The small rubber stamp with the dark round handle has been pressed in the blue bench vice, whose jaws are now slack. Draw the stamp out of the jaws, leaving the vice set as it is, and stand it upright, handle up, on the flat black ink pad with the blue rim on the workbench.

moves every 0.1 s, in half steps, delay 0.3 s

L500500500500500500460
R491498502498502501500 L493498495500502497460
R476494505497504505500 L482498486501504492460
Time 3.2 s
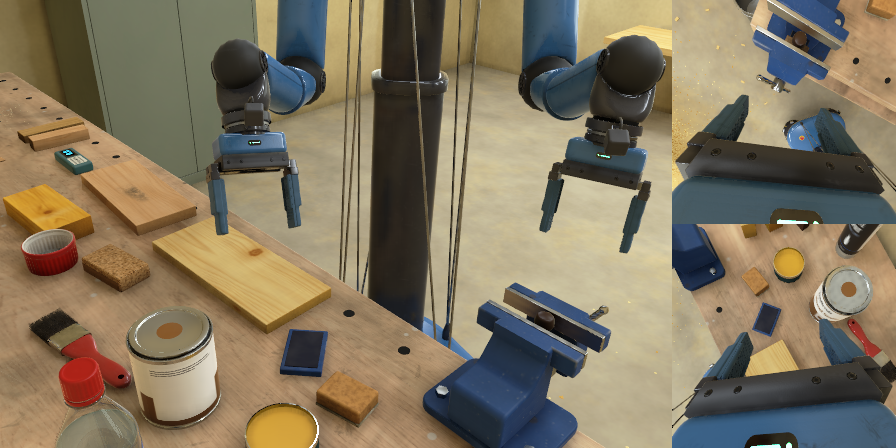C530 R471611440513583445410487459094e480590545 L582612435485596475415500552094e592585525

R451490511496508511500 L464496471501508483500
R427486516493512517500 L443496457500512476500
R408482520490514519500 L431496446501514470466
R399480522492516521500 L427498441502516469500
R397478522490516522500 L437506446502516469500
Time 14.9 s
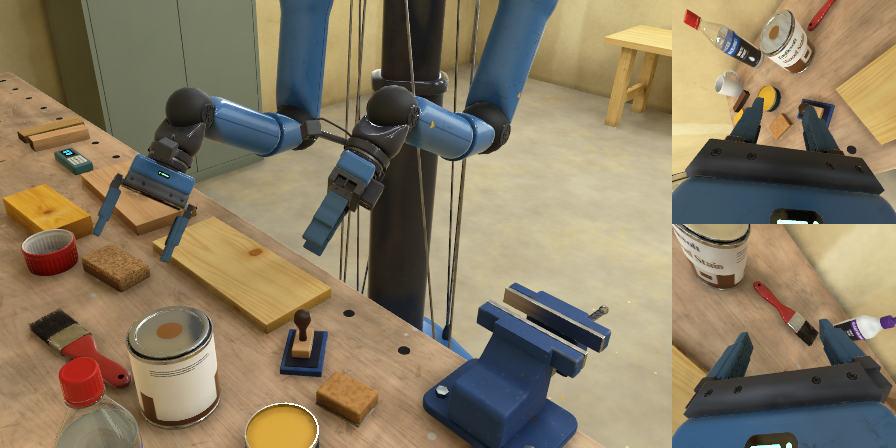C530 R420625451467569435415449489094e477616553 L489615436450562439497569573056e566607529

hold
hold
hold
hold
hold
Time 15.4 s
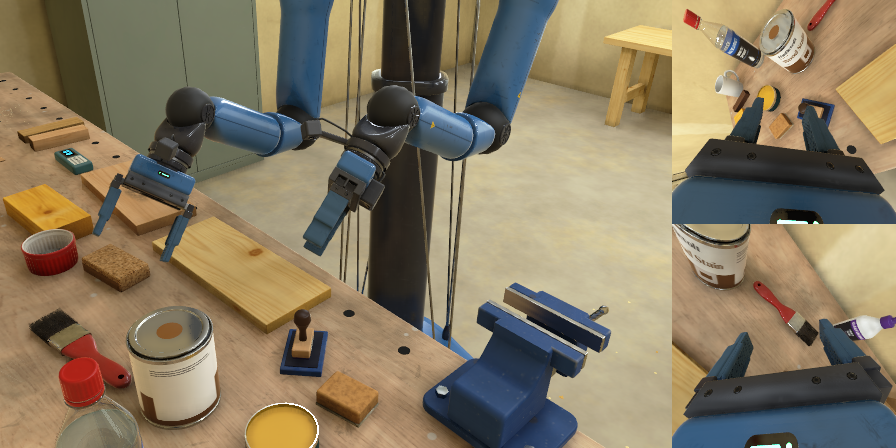C530 R420625451467569435415449489094e477616553 L489615436450562439497569573056e566607529

hold
hold
hold
hold
hold
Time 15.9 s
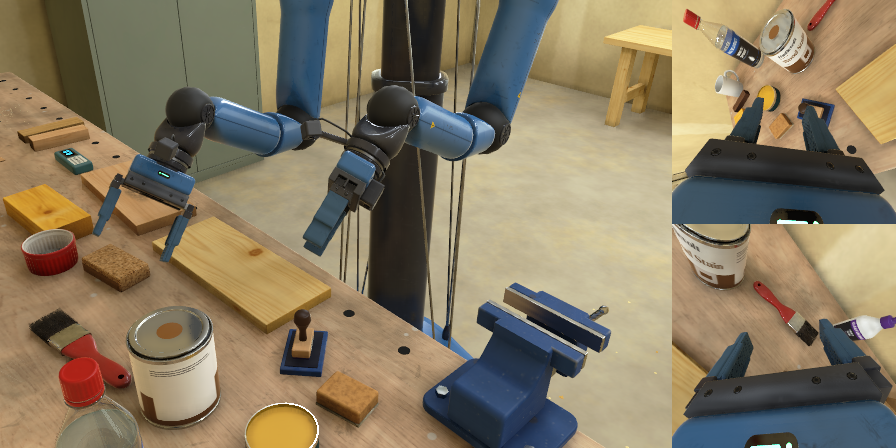C530 R420625451467569435415449489094e477616553 L489615436450562439497569573056e566607529

done
